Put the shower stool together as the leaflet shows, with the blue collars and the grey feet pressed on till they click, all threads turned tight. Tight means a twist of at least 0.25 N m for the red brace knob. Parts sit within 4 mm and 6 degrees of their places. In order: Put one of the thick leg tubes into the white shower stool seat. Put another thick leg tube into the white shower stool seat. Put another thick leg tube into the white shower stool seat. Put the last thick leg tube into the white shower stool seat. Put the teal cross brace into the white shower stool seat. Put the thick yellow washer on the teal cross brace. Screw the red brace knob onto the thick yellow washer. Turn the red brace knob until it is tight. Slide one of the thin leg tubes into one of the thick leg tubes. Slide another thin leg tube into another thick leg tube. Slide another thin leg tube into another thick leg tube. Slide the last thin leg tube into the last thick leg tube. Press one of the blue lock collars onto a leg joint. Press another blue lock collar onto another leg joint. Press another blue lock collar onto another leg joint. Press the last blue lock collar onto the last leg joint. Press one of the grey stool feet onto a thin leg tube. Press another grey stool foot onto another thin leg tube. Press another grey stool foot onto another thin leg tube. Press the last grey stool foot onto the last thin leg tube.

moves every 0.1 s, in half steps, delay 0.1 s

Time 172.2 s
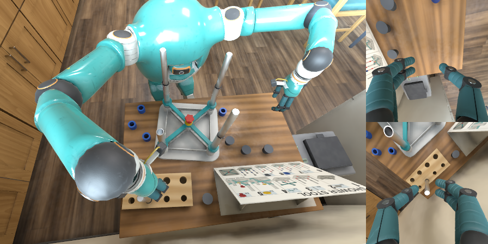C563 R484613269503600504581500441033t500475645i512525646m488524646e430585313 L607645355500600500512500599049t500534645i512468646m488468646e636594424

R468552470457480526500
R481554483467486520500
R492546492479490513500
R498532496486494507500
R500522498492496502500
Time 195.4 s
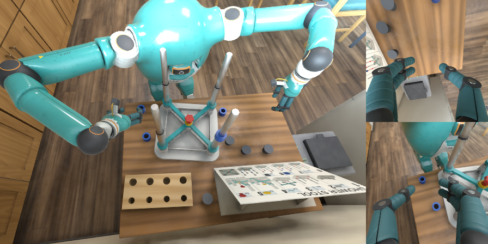C563 R455641338509566575599499489047t500467645i512531647m488531647e388595337 L607645355500600500512500599049t500534645i512468646m488468646e636594424

R495570596502484500500
R499578586502486500500
R500584568502490500500
R501584550500492500500
R500574534500492500500
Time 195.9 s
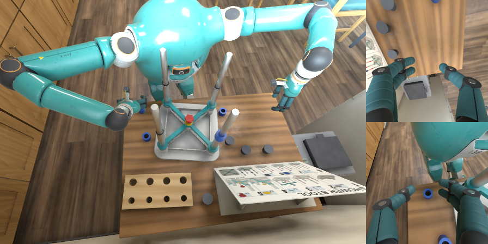C563 R453660362498564577600500503047t500467645i512531647m488531647e386597338 L607645355500600500512500599049t500534645i512468646m488468646e636594424

R501558518500494500500
R500544508
R500532504
R500522502498498500500
R500516500e508502492
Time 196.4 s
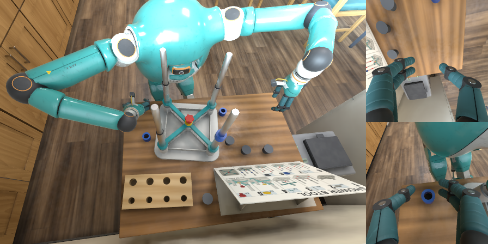C563 R453674368495564577600500507047t500467645i512531647m488531647e389605333 L607645355500600500512500599049t500534645i512468646m488468646e636594424

R500510498
R500504498500500500500
hold
hold
hold
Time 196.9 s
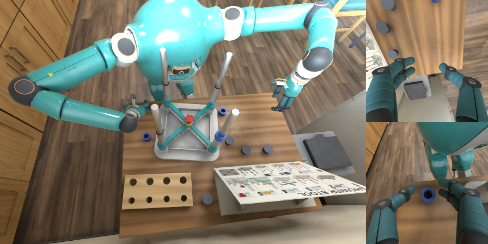C563 R453677368494564577600500508047t500467645i512531647m488531647e390606332 L607645355500600500512500599049t500534645i512468646m488468646e636594424

R502516500
R502534500
R502544500
R500544500t500504500i500495500m500495500
R500536500t500512500i500488500m500487500
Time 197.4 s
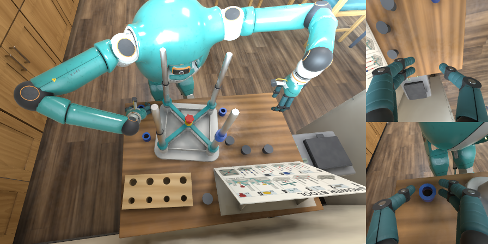C563 R454685368494564577600500508047t500467645i512531647m488531647e391610330 L607645355500600500512500599049t500534645i512468646m488468646e636594424

R500526500i500488500
R500514500t500512500i500489500m500489500
Rt500510496i500493497m500491496
Rt500523490i500484493m500482493
Rt500533483i500476489m500474488
Rt500532484
Rt500533484i500474490m500473489
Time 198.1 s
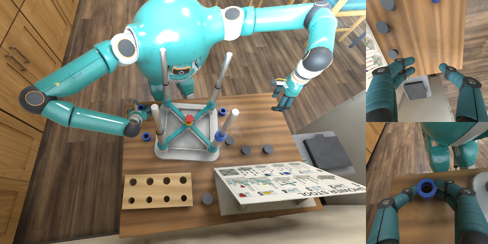C563 R454689368494564577600500508031t500476645i512523646m488523646e392613329 L607645355500600500512500599049t500534645i512468646m488468646e636594424

hold
Rt500532485
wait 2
R500488498
R500472498500502500500
R502458494500506500500
R503448484500514500500
R506430466500524500500
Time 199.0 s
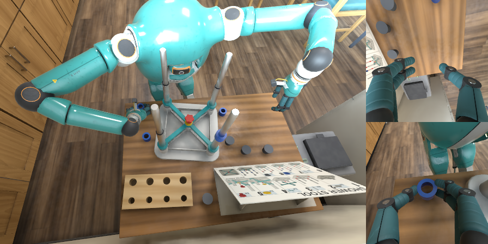C563 R454684367496564577600500506031t500476645i512523646m488523646e391610331 L607645355500600500512500599049t500534645i512468646m488468646e636594424

R509410451500532500500
R513398443500536500500
R515392439502538500500
R515390439502538498500
R515390441500538498500
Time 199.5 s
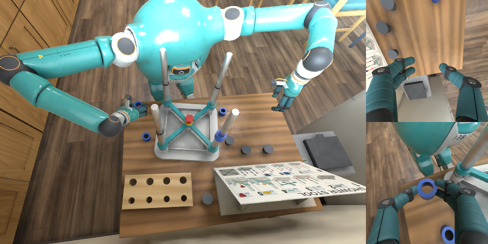C563 R457660354517565574597500478031t500476645i512523646m488523646e384594342 L607645355500600500512500599049t500534645i512468646m488468646e636594424

R515388447502540500500
R515386449502542500500
R518384455502542500500e488486535
R518382461502542500500
R520380465502544498500
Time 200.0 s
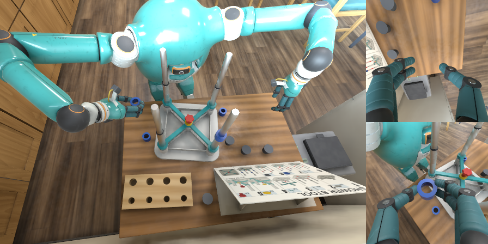C563 R462630340543565563582500443030t500476645i512523646m488523646e380586354 L607645355500600500512500599049t500534645i512468646m488468646e636594424

R520380469500546498500
R525380473500546500500
R529382474502546500500
R536390470502544500500
R544402464502542500500
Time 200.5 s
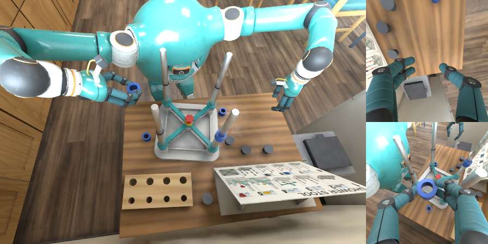C563 R468601332563565542556499417030t500476645i512523646m488523646e379585357 L607645355500600500512500599049t500534645i512468646m488468646e636594424

R554430453500534498500
R557460445500526498500
R549492445502516500500
R538512456500508500500e524504465
R523524473
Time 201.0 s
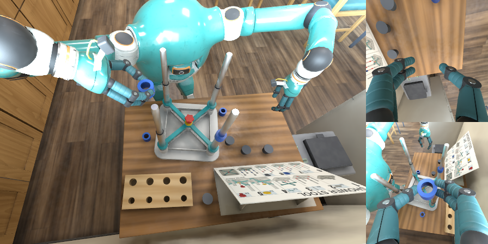C563 R482582319573565520526500404030t500476645i512523646m488523646e388588340 L607645355500600500512500599049t500534645i512468646m488468646e636594424

R509522487498502500500
R504518494500502500500
hold
hold
R500500500
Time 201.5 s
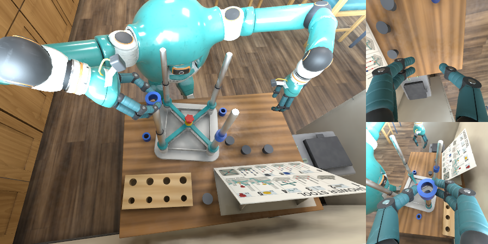C563 R486587315573565518525499403030t500476645i512523646m488523646e389588339 L607645355500600500512500599049t500534645i512468646m488468646e636594424

hold
hold
R498508500
R498516500498500502500
R498520500
R500522500
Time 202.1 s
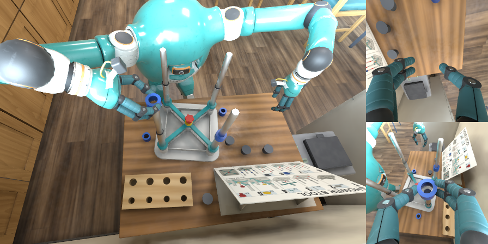C563 R486589315573566518525499403030t500476645i512523646m488523646e388588340 L607645355500600500512500599049t500534645i512468646m488468646e636594424

R500528500
R500532500
R500536500
R500540500
R500554500
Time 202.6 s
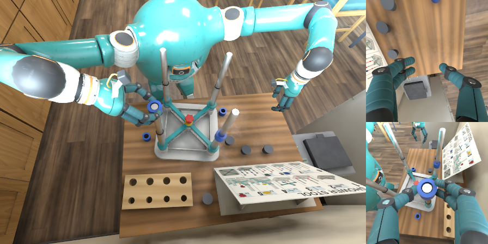C563 R486597315573566518525499403030t500476645i512523646m488523646e386588343 L607645355500600500512500599049t500534645i512468646m488468646e636594424

R500570500
R500582500
R500586500
R500586500
R498584500
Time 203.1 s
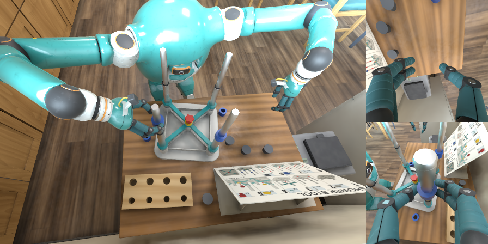C563 R486617315573566518525499403030t500476645i512523646m488523646e382588348 L607645355500600500512500599049t500534645i512468646m488468646e636594424

R498576500
R500564500
R500546500
R500532500
R500524500
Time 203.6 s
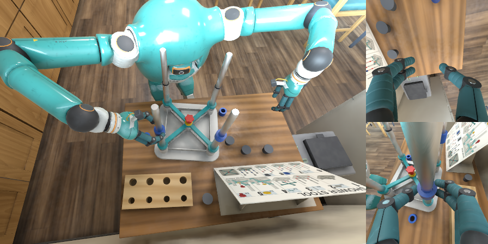C563 R486634315573566518525499403030t500476645i512523646m488523646e382588349 L607645355500600500512500599049t500534645i512468646m488468646e636594424

R500520500
R500518500
R498524500
R498524500
hold
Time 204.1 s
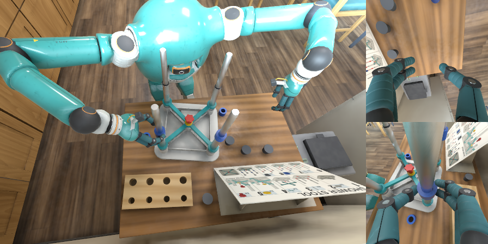C563 R486637315574565518525498403030t500476645i512523646m488523646e382588348 L607645356500600500512500599049t500534645i512468646m488468646e636594424

hold
R500508500
R500496500
R500494500
hold
hold
